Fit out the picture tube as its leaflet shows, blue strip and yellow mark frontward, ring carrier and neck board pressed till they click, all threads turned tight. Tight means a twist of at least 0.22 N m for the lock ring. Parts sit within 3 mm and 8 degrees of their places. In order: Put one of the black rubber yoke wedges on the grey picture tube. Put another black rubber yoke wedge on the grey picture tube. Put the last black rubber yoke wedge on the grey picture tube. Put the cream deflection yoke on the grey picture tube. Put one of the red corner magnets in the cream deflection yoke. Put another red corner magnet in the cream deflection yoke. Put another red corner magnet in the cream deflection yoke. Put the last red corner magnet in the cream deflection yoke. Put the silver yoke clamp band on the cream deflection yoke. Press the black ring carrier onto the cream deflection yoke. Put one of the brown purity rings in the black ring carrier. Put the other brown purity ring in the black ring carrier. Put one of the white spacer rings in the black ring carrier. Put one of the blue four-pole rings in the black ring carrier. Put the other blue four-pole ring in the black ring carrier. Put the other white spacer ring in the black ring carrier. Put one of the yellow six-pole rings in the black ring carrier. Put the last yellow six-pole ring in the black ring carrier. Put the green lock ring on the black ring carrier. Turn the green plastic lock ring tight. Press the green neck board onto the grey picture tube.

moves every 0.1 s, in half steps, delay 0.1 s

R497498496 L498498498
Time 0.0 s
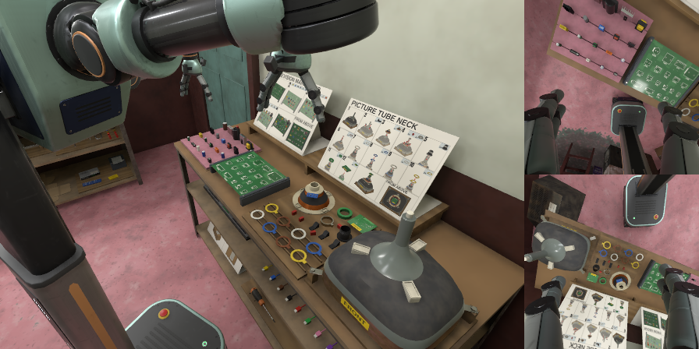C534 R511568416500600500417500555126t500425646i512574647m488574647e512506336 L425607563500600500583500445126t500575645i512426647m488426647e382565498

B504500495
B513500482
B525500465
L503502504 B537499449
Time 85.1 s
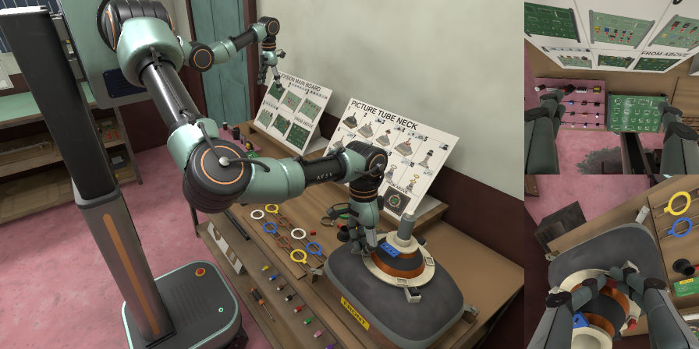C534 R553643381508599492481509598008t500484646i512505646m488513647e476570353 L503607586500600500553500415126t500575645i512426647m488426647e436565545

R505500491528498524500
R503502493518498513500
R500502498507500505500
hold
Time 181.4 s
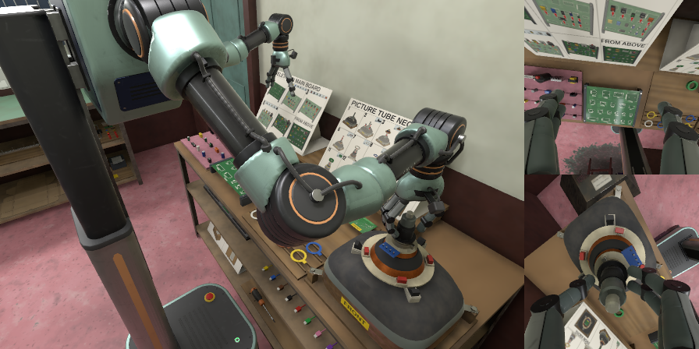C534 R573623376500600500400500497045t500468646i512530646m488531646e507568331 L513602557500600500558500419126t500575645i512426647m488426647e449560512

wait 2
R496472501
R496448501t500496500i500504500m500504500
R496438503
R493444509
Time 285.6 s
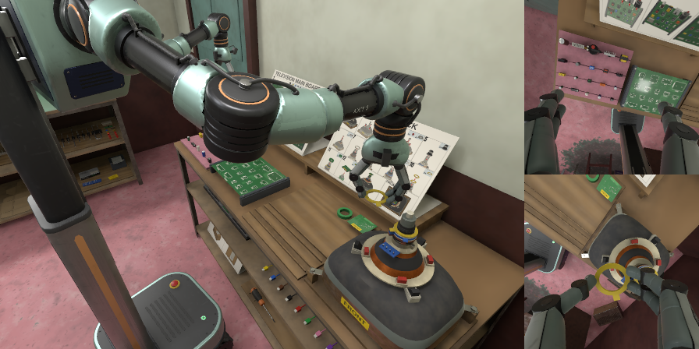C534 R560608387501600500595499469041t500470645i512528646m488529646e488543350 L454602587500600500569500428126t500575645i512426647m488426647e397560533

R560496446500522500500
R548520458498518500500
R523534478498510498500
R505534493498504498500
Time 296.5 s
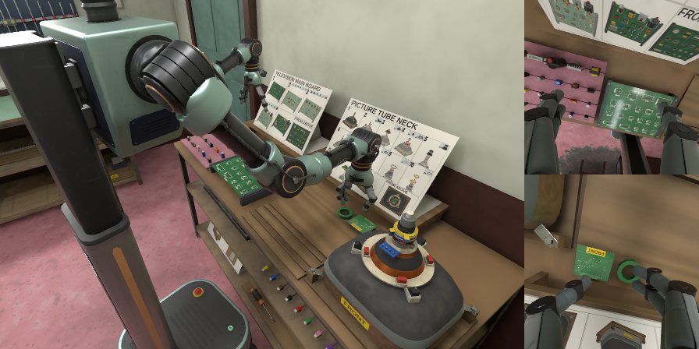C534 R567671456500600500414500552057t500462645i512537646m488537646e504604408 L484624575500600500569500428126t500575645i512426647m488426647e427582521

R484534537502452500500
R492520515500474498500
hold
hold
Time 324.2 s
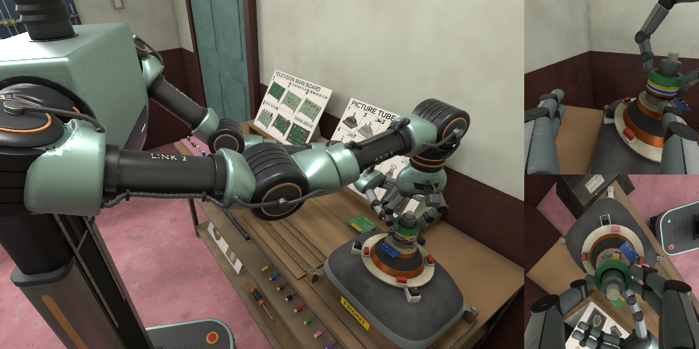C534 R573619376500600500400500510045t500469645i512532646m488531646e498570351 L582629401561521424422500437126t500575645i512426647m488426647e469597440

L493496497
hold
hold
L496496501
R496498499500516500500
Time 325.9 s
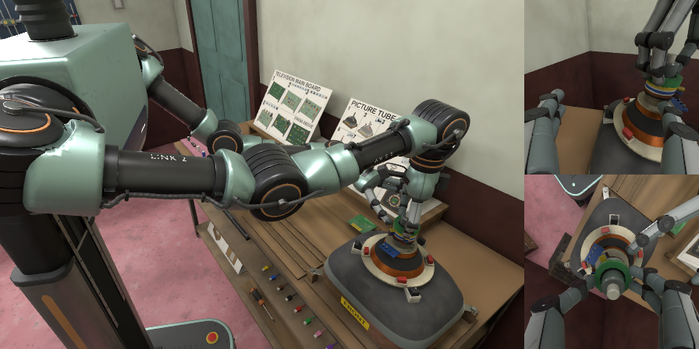C534 R573620376500600500547500588045t500469645i512532646m488531646e498571350 L582629401561521424422500437126t500575645i512426647m488426647e468598440

R498498500500616500500
R498498500500618500500
R498498500500618498500
R498498500500618498500
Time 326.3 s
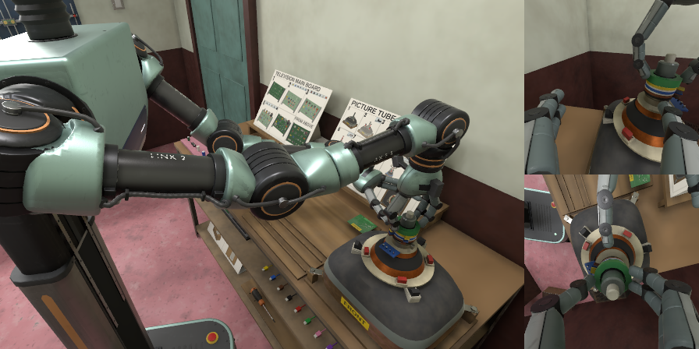C534 R573620376499600500597501522045t500469645i512531646m488531646e498570351 L582629401561521424422500437126t500575645i512426647m488426647e468598440

R498498500500616500500
R500498498502616500500
R500498498500616498500
R500498498500618498500
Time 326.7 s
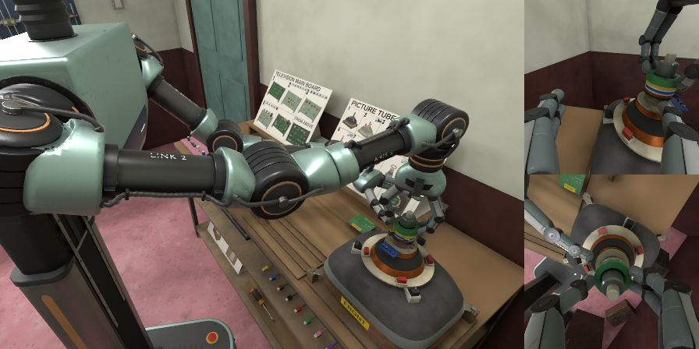C534 R573620377499600500581501442045t500469645i512531646m488531646e498570351 L582629401561521424422500437126t500575645i512426647m488426647e468598440

R500498498500618500500
R500498498500620500500
R500498498500616500500
R498498498500616500500
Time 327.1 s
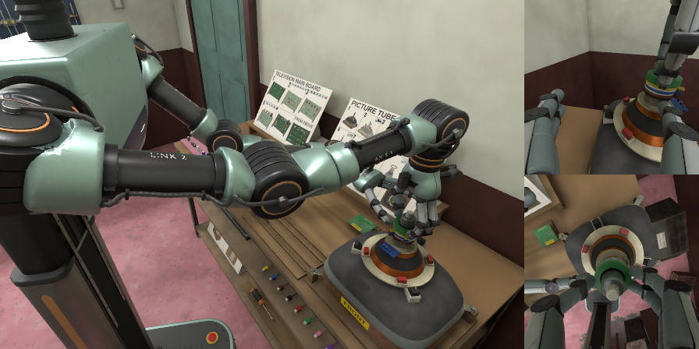C534 R573620377500600500510500400045t500469645i512531646m488531646e498570351 L582629401561521424422500437126t500575645i512426647m488426647e468598440

R497498496500610500500
R497498496500596500500
R497496496500570500500
R497496496498536500500
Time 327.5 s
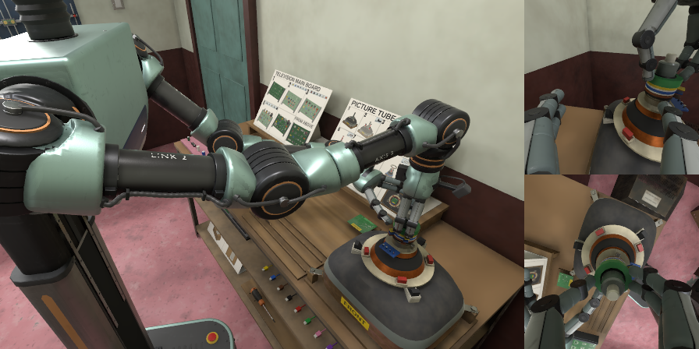C534 R573620377500600500438500422045t500469645i512531646m488531646e498570351 L582629401561521424422500437126t500575645i512426647m488426647e468598440

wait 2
Rt500517496i500488498m500487498
Rt500506499i500495500m500495500
Rt500499500i500501500m500501500
Rt500498500i500502500m500502500
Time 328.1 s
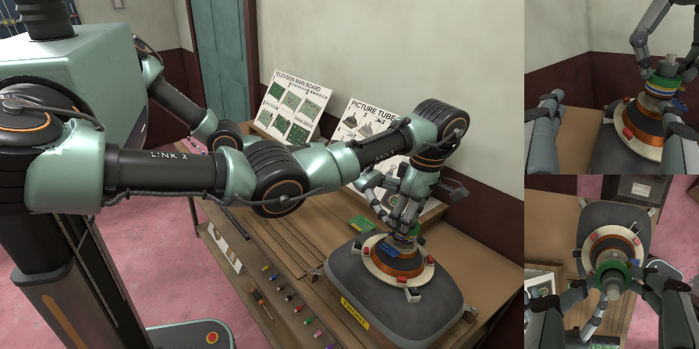C534 R573620377500600500426500433047t500468645i512533647m488532647e498569351 L582629401561521424422500437126t500575645i512426647m488426647e468598440

Rt500497500i500503500m500503500
Rt500496500i500504500m500504500
R496498499i500503500
hold
R494498501502496500500
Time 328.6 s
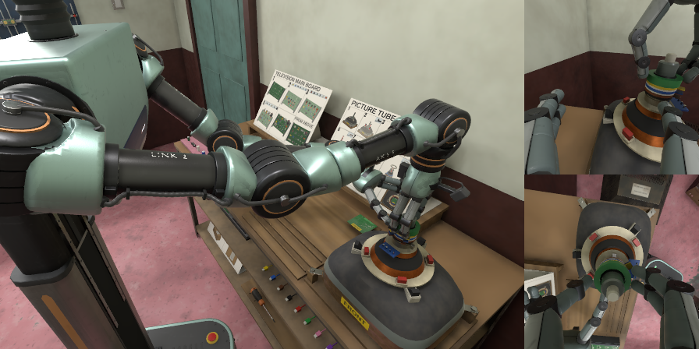C534 R573620376500600500426499432055t500464645i512536647m488536647e498569351 L582629401561521424422500437126t500575645i512426647m488426647e468598440

R496498501502472500500t500499500 L499496496
R496498499500442500500 L501496492
R496498499500412498500 L500496490
R494498499500394498500 L499498492
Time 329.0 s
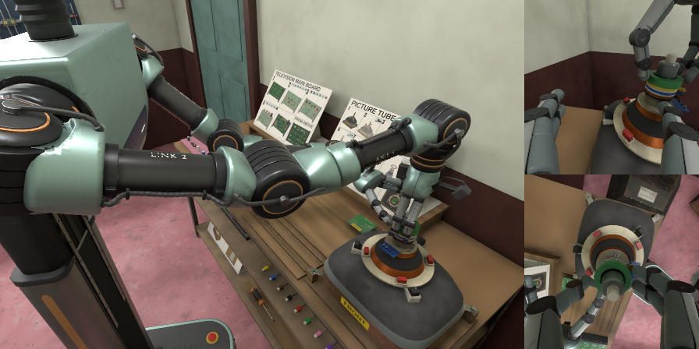C534 R573620377500600500441500419057t500463645i512537647m488536647e498569351 L582629400561521424422500437126t500575645i512426647m488426647e469597440

R494498499500386500500 L499496494
R496498499500384500500 L499496494
R496498499500382500500 L499496494
R496498499500384500500 L499496492
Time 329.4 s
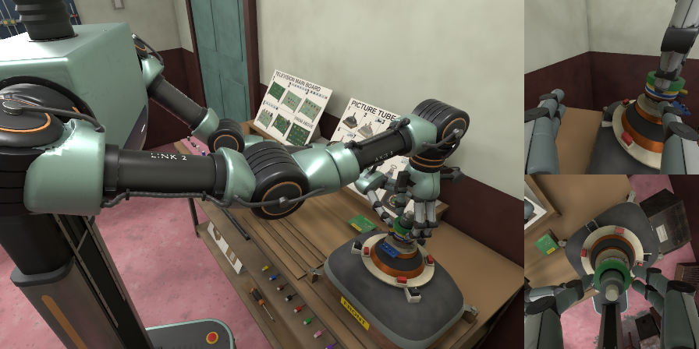C534 R573620377500600500527500404057t500462645i512537647m488537647e498570351 L583629398561521424422500437126t500575645i512426647m488426647e469597439

R496496499500380500500 L499496492
R496496499500382498500 L499498492
R495496497500382498500 L499498494
R493500497500384500500 L499496494
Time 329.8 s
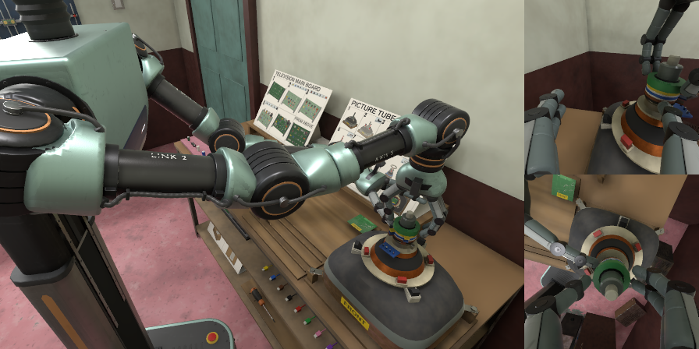C534 R573619377500600500585500448057t500462645i512537647m488537647e498570351 L583629397561521424422500437126t500575645i512426647m488426647e470596439

R495500497500384500500
R498498498500384500500 L499496494
R498496498500384500500 L499496492
R497498496500384500500 L499496492
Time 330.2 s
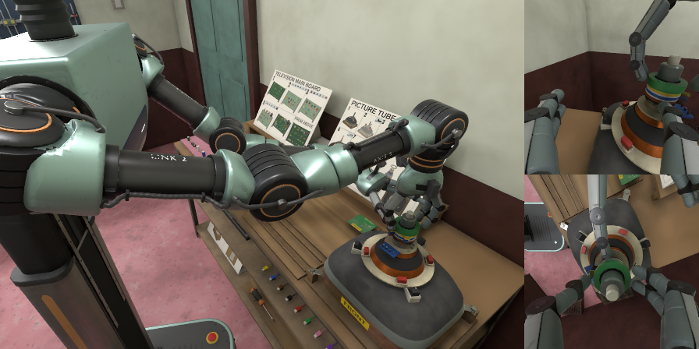C534 R573620377500600500596500530057t500462645i512537647m488537647e497571351 L584629397561521424422500438126t500576645i512426647m488426647e470595439

R497500496500384500500 L498496490
R497498496500382500500 L500496488
R497496496500384500500
R497498496500382500500 L500496488t500499501
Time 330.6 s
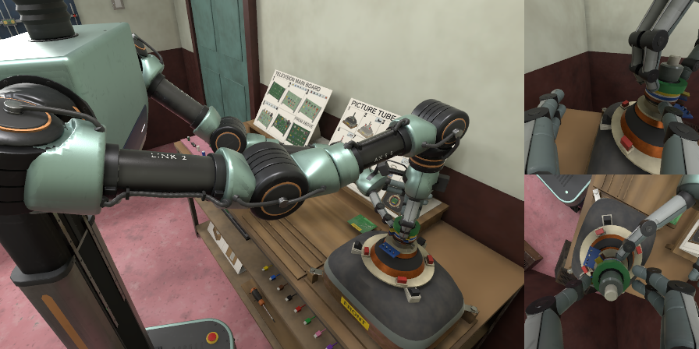C534 R573620377500600500542500591057t500462645i512537647m488537647e498570351 L584629397561521423422500438126t500576645i512426647m488426647e471595439

R497498496500382500500 L502496486
R497498496500384500500 Lt500498501
R497498496500382500500 L501496484
R497498494500384500500 L501498482
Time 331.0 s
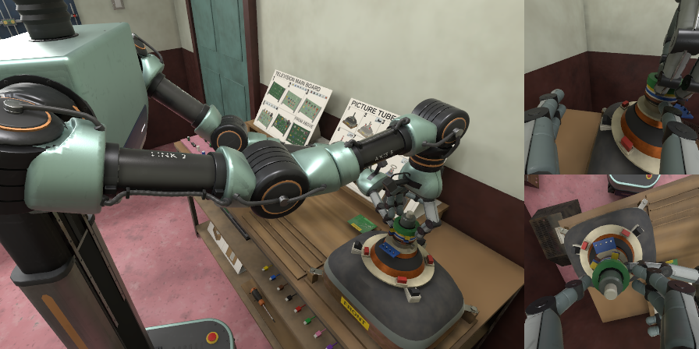C534 R573620377500600500458500591057t500462645i512537647m488537647e498570351 L584629397560521423421500439126t500576645i512426647m488426647e472594439

R497498496502386500500
R497498496502394500500 L501496482t500497501
R499498494500414500500t500502500i500497500m500497500 L503496481
R499498494500446498500t500505500i500495500m500495500
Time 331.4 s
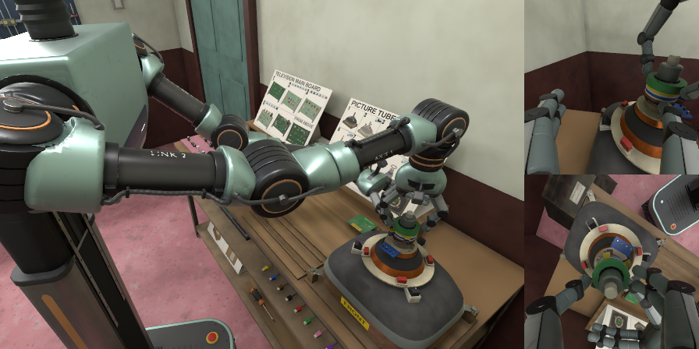C534 R573620377500600500406500533057t500462645i512537647m488537647e498570351 L584629396560521422421500439126t500576645i512426647m488426647e472594439

Ri500495500m500495500
R495500495500496500500t500505500i500495500m500495500 Lt500497501
R497498494t500505500i500500499m500495500
Rt500499500i500501500m500495500
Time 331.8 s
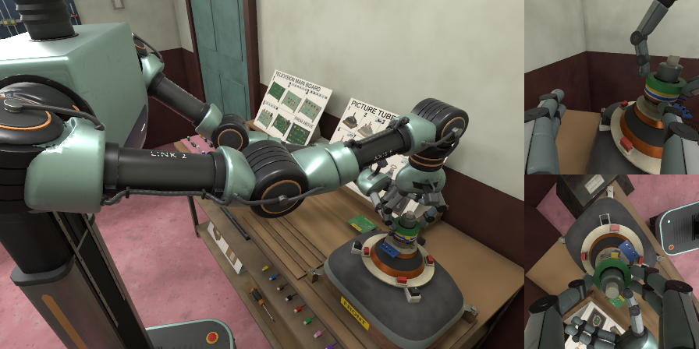C534 R573620377500600500400500509049t500467645i512533647m488532647e498570351 L584629396559521422420500439126t500576645i512426647m488426647e472593439

Rt500503499i500497499m500498499
Rt500510497i500489498m500492498 Lt500497501
Rt500518495i500485497m500487496
Rt500520494i500484496m500485496
Rt500520495i500484497
Rm500485497
Lt500496502
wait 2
Lt500496502
hold
R499498492
R498498490
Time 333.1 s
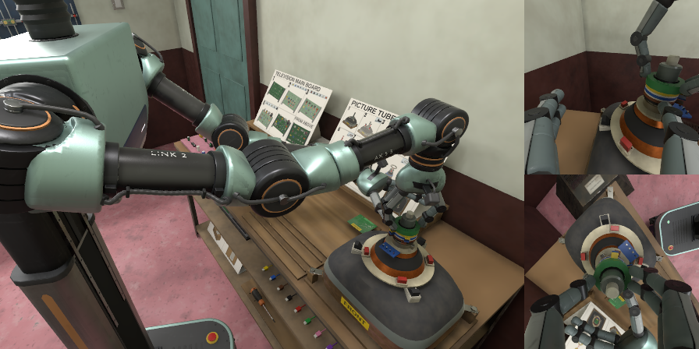C534 R573620377500600499400500509045t500469645i512532646m488530647e498569351 L584629396559521422420500440126t500575645i512426647m488426647e473593439

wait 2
L505496479
L504496477
hold
L504496477
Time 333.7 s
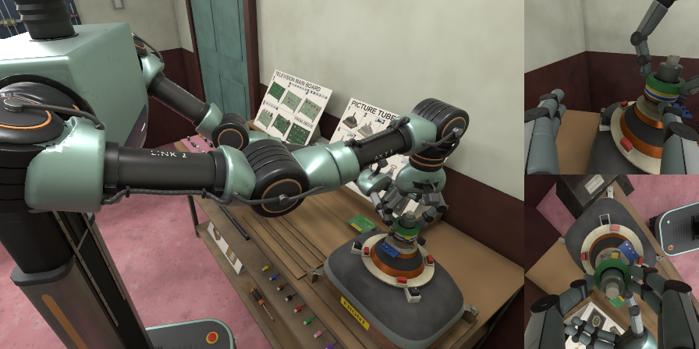C534 R573620377500600499400500509045t500469645i512532647m488530647e498570350 L584629396559521422420500440126t500576645i512426647m488426647e473593439

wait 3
Lt500495502
hold
R498498490502520500500
R498498490502546500500
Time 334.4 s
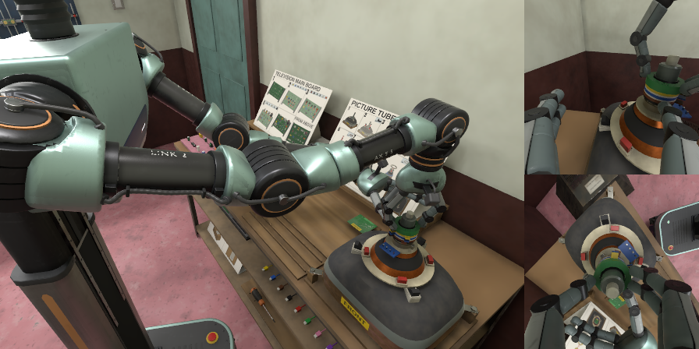C534 R573620377500600499400500509045t500469645i512532647m488530647e498570350 L584629396559521422420500440126t500575646i512426647m488426647e473593439

R498498490500576500500
R498498490500596500500
R496498490500606500500
R496498490500612500500
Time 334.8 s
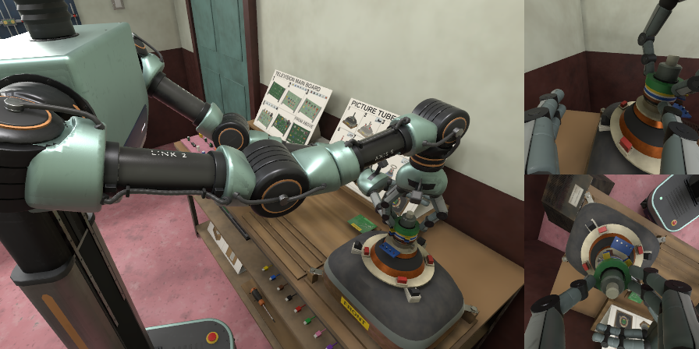C534 R573620377500600500416500554045t500469645i512532647m488530647e498570350 L584629396559521422420500440126t500575646i512426647m488426647e473593439

R495498493502610500500
R495498493502610500500
R495498493502610502500
R495498495500608502500
